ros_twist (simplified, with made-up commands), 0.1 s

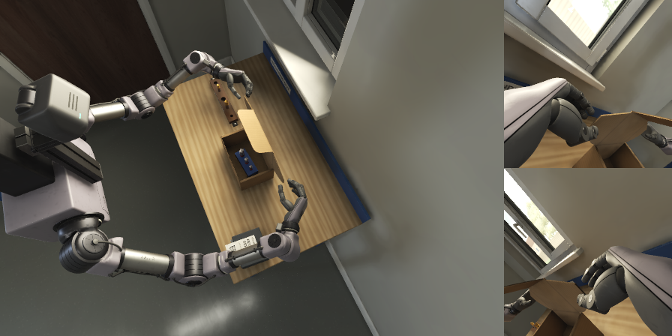R 660 -214 986, -6 98 -20, 99 9 12, 21, tips 15 29 125, 22 65 125, 5 65 125, -12 65 122, -32 66 109. L 660 204 987, -5 -98 -20, -99 7 -12, 21, tips 15 -29 124, 22 -65 125, 5 -65 125, -12 -66 122, -32 -65 110. Base. Camera 456 -486 2026, 11 34 -93, 93 -38 -3

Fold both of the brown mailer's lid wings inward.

right_twist: {linear: {x: -0.004, y: 0.059, z: 0.004}, angular: {x: 0.00, y: 0.00, z: 0.00}}
right_gripper: {position: 0.013}
right_thumb: {thumb_x: 0.000, thumb_y: 0.024, thumb_z: 0.000}
right_index: {index_x: -0.003, index_y: -0.028, index_z: 0.001}
right_middle: {middle_x: 0.000, middle_y: -0.021, middle_z: 0.000}
right_ring: {ring_x: 0.002, ring_y: -0.019, ring_z: 0.000}
right_little: {little_x: 0.004, little_y: -0.019, little_z: 0.000}
left_twist: {linear: {x: 0.005, y: -0.067, z: 0.001}, angular: {x: 0.02, y: -0.06, z: -0.04}}
left_gripper: {position: 0.013}
left_thumb: {thumb_x: 0.000, thumb_y: -0.019, thumb_z: 0.000}
left_index: {index_x: -0.002, index_y: 0.020, index_z: 0.000}
left_middle: {middle_x: 0.000, middle_y: 0.020, middle_z: 0.000}
left_ring: {ring_x: 0.002, ring_y: 0.019, ring_z: 0.000}
left_little: {little_x: 0.005, little_y: 0.028, little_z: 0.000}
cmd_vel: {linear: {x: 0.000, y: 0.000}, angular: {z: 0.00}}
